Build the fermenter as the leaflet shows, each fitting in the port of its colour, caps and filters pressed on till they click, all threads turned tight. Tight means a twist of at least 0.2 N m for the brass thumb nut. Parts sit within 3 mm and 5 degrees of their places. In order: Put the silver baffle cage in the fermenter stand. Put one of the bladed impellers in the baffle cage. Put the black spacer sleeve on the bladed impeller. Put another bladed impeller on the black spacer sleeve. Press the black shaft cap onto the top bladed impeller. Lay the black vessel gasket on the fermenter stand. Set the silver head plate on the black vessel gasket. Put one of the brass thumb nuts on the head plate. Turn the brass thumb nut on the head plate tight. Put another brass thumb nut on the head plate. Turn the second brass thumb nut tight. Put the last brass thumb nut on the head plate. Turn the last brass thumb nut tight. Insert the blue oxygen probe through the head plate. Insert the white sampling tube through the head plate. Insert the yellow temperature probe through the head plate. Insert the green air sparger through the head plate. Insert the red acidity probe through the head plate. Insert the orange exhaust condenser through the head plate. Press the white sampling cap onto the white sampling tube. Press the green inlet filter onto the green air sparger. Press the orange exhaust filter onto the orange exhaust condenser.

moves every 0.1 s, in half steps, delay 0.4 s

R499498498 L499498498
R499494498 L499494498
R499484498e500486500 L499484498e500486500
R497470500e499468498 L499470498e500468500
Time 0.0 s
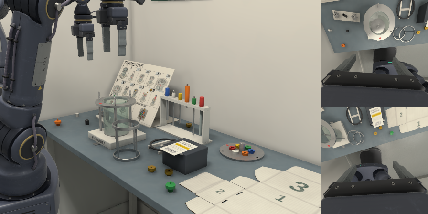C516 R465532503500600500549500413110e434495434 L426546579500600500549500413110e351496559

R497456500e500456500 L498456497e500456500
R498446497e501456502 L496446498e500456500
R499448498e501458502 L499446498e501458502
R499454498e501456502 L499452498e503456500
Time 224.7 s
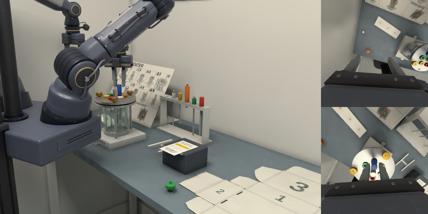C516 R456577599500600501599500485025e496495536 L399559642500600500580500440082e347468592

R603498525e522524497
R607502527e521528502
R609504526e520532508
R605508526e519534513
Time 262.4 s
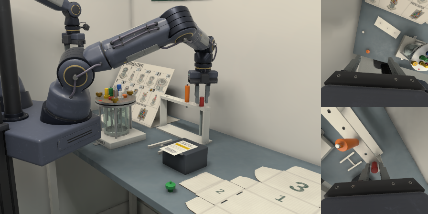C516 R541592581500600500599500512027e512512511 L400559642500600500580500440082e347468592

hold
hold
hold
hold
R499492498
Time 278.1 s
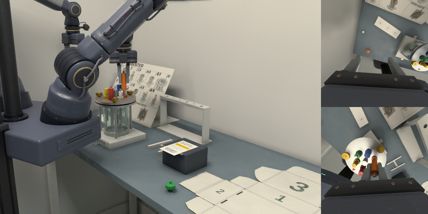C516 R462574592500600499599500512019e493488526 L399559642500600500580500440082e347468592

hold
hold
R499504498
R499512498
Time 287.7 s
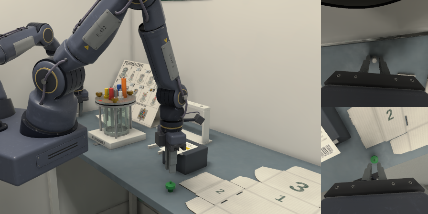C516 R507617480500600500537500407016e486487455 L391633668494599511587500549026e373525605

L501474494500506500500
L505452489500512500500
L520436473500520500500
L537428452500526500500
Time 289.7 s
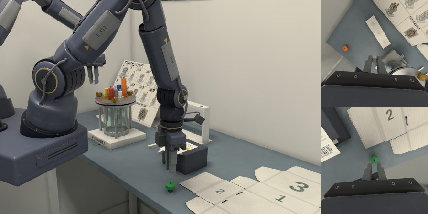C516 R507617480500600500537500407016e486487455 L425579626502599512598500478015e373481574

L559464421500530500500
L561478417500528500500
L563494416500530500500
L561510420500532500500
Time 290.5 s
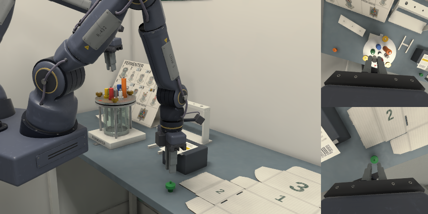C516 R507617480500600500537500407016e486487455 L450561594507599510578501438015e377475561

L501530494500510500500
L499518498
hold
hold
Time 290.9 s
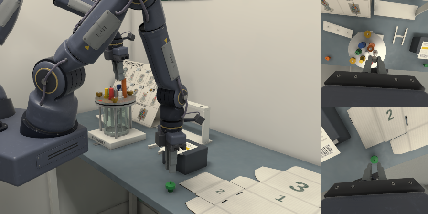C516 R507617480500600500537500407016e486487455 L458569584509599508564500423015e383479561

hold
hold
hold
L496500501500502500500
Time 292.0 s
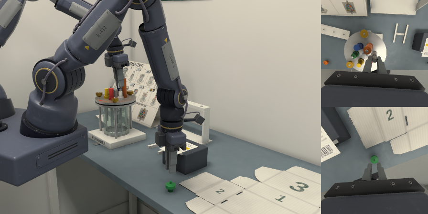C516 R507617480500600500537500407016e486487455 L458575583510599507559500420015e385480562

L497508500
L497508500
L497508500
L497512500
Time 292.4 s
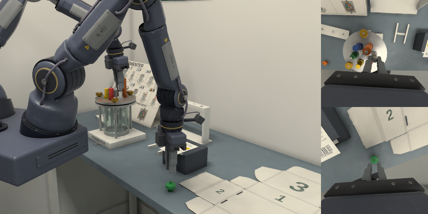C516 R507617480500600500537500407016e486487455 L458577583509599507559500420015e386481562

L497518500
L497522500
L497526500
L496528501
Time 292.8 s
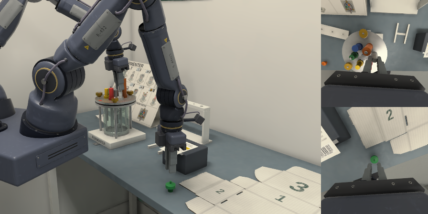C516 R507617480500600500537500407016e486487455 L458578583510599507559500420015e386481562

L494526499
hold
hold
L498500501500500500500
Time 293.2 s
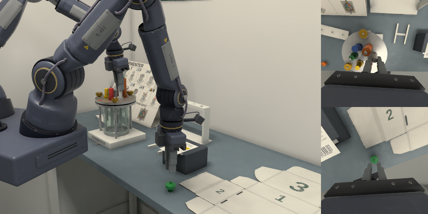C516 R507617480500600500537500407016e486487455 L459579583510599508559500420015e387481562

hold
hold
hold
L497498500
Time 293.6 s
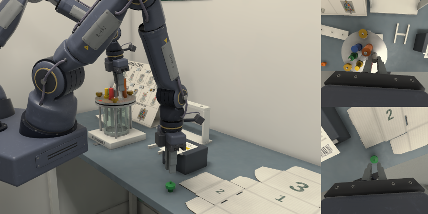C516 R507617480500600500537500407016e486487455 L459579583511599508559500420015e387482562

hold
hold
hold
R497502500 L497500500500500500510
R498520501 L496510498500498500508
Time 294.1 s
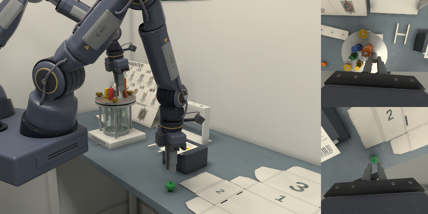C516 R507617480500600500537500407016e486487455 L459579583510599508559500420015e387482562

R500538500 L494520499498498501500
R500542500 L494522499
R498538501
R498526501
R500514500499500498484 L494518499
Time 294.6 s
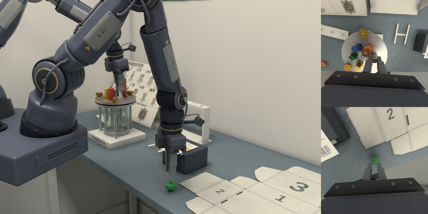C516 R507620480500600500537500407016e488488456 L459579583511599508560500420015e387481562

R500504500 L497490500
R497498500502498499500 L496448498
R496498498502498499500 L488434501
L475440510500502500496
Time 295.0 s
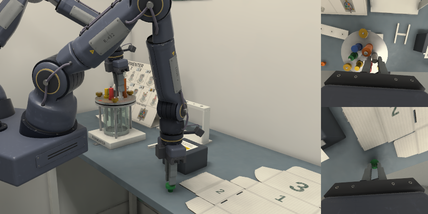C516 R507627480500600500536500407016e494494458 L458581583510599507560500420023e387482563

L449460529
R497494502 L424484544500500503497
R495474506 L409502552498500504500
R491450511 L403512557
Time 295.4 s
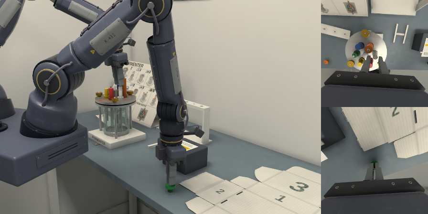C516 R508628480500600500537500407004e494495459 L457572584510599507560500420019e384480562

R478436535 L403524557497500502500
R466432559 L406534554497500502500
R458432576e460456523 L411546551498500504500
R456434580 L413552550498500504500
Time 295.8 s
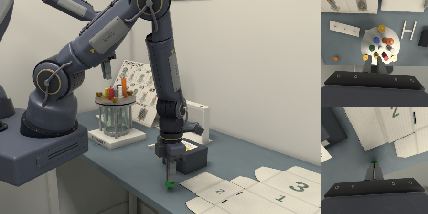C516 R507624481501600500537500407004e493493459 L442569593508599506559500420016e373475565

R455434578 L416556547498500504500
R455434578 L416558547
R455434581 L416560547500500503500
R455434581 L418560546498500504500
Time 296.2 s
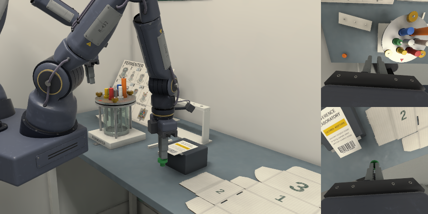C516 R500610494501600500537500407004e484483462 L423578605506600504559500419016e363474570

R455432581 L416560547
R456434580 L419560548498500504500
R457434582 L416560547
R456434580 L420560547498500501500
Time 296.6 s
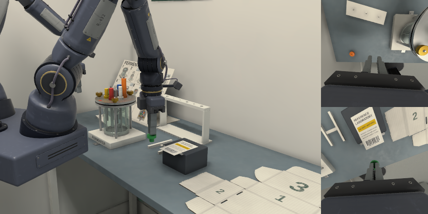C516 R491596511501600500537500407004e476475467 L406590615504600503559500419016e358478577

R455434581 L425556543498498501500
R455434578e517508524 L439552536500500503500
R458436579e523512533 L461544521500500503500
R459436581 L478536511
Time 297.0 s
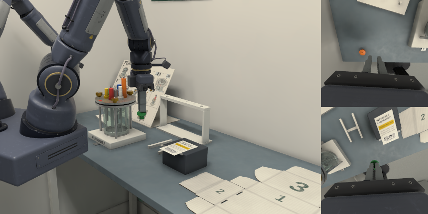C516 R482582528501600500537500407004e471472470 L388603625502600501559500419016e354484586

R456442583 L492524503
R453446585 L496514501
R449454590 L499506498
R449464595 L499502498
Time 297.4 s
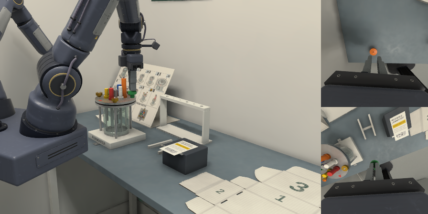C516 R473568546501600500537500407004e473473475 L378614632500600500560499420016e350491594

R449476595e513534598
R448486596e505538604
R448498596
R449508595
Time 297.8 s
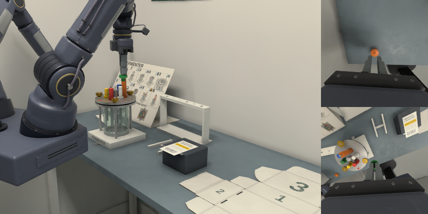C516 R463558565500600500537500407004e477476488 L377617632500600500560500420016e350494596

R456528580
R468548559
R482554533
R490548514
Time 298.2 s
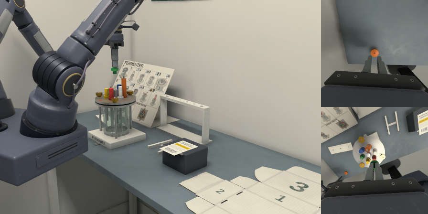C516 R453556585500600500537499407004e478483510 L377617632500600500560500420016e350494596

R497532502e508518514
R502518499
R502508496
hold
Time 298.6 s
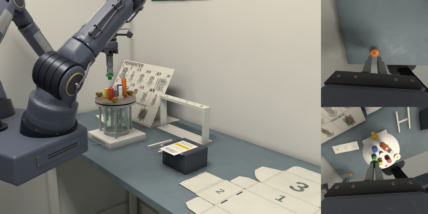C516 R447565597500600500537500407004e475490525 L377617632500600500560500420016e350494596

hold
R499498498
hold
hold
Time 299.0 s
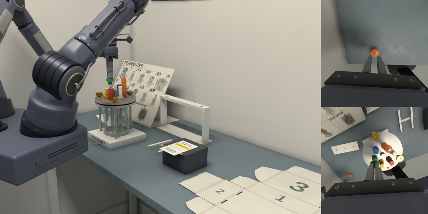C516 R447569597500600500537500407004e476492526 L377617632500600500560500420016e350494596

L502498499
hold
hold
L500498497
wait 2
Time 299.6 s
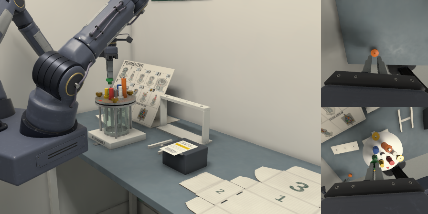C516 R447569597500600500537500407004e476492526 L377617632500600500560500420016e350494596

R500500497
R503502498
R505506497
R503508498
R500510497
R499510498
R499510498
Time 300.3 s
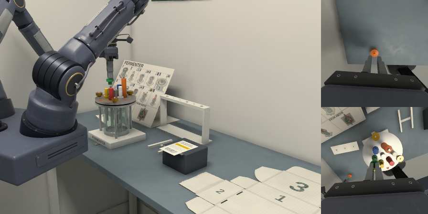C516 R447569597500600500537500407004e476492526 L377617632500600500560500420016e350494596

R500510497
R500510497
R500510497
R499512498
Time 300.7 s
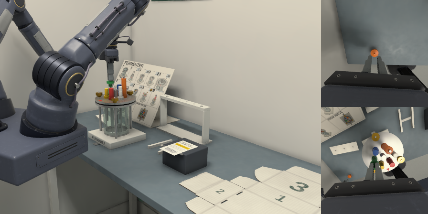C516 R447572597500600500537500407004e476493527 L377617632500600500560500420016e350494596

R499516498
R500520497
R500524497
R500526497
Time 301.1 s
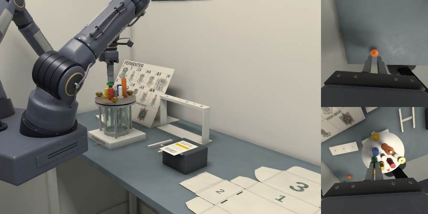C516 R447573597500600500537500407004e476493527 L377617632500600500560500420016e350494596

hold
hold
R500500500500500500500
hold
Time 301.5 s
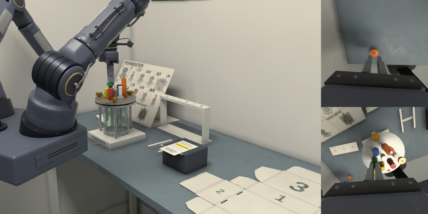C516 R447573597500600501537501407004e476494527 L377617632500600500560500420016e350494596

hold
hold
R500498497500500500500
hold
hold
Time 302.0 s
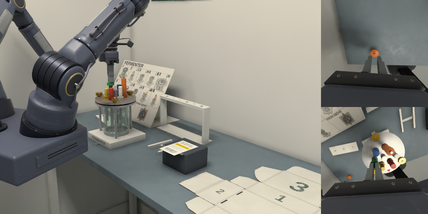C516 R447573597500600500537500407004e476494527 L377617632500600500560500420016e350494596

hold
hold
R498512497500500500510 L500518497
R499522496 L500538497
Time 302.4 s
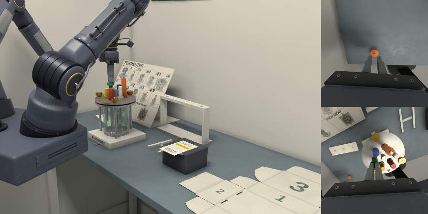C516 R447573597500600500537500407004e476494527 L377617632500600500560500420016e350494596

R499526496 L499546498
L500540500
L499528498
R501522492 L502514499500500500484
R501502492 L502504499
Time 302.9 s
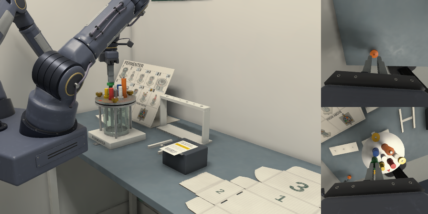C516 R447573597501600501537500407004e476493527 L377621632500600500560500420016e352496598

R503478490
R508450487
R515430477
R533434457e515472448
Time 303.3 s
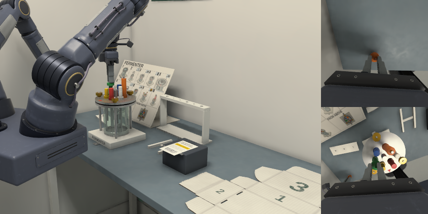C516 R447574598500600501537501407014e476494527 L377627632500600500560500420016e353501600

R550446440e523472432 L500494497
R562460429e522470421 L504472495
R566468424e517470417 L511448492502504499500
R565478419e513472415 L533428481502508499500
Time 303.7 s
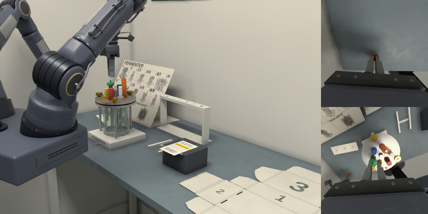C516 R449565595500600500537500407014e475489523 L377627632500600500560500420004e353501600

R565488422e507476419 L554420472500510500500
R567494421e501478421 L567416467498510501500
R567496421 L569418466498510501500
R567496421 L569418466500510500500
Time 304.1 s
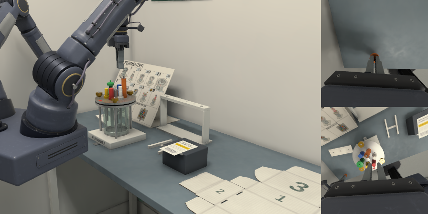C516 R461556581500600500537500407014e480483506 L378622632501600500559500419004e352497598

R567498421 L571416465500510500500
R558504430 L571416465500508500500
R549508441 L571416465500510500500
R531516464 L569418466500510500500
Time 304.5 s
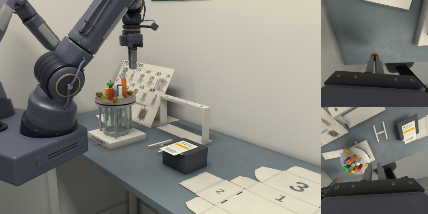C516 R475554565500600500537500407014e479477489 L391605625500600500553500415004e355487589

R514520482 L567420467500510500500
R504518492 L570420467500508500500
R499512496 L569420466500510500500
R499506498 L571420462500510500500
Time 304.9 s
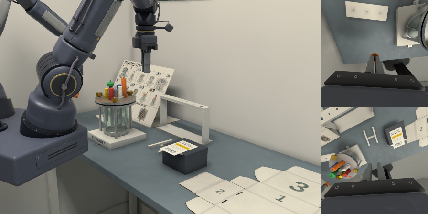C516 R487555551500600500537500407014e474473477 L406587618500600500547500412004e358480580

L574422462500510500500
L580430461499510498500
L585440457499510498500
L591458455500510500500
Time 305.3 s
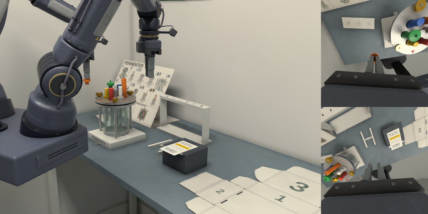C516 R490559548500600500537500407014e475474476 L421570611500600500540500409004e361476574

L596472452500510500500
L592488454500510500500
L582500459502508499500
L560514470502508499500
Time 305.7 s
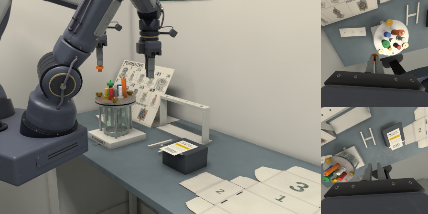C516 R490559548500600500537500407014e475474476 L438556603500600500534500406004e369477571

L533522481
L510522493499502498500
L500516497499502498500
L497508500
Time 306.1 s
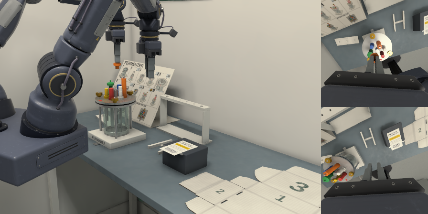C516 R490559548500600500537500407014e475474476 L457553594499600500527500404004e384483568

hold
hold
hold
hold
